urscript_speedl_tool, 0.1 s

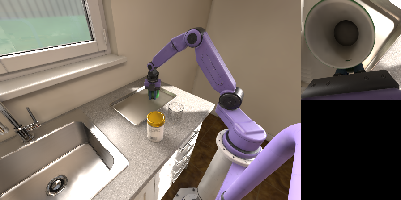R 15 496 697, 1 100 0, 99 -1 -13, 18. Camera 1441, 0 60 80, 100 0 0

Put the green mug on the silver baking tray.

speedl(in_tool([0.000, 0.000, 0.000, 0.00, 0.00, 0.00]), a=5)
rq_move(255)
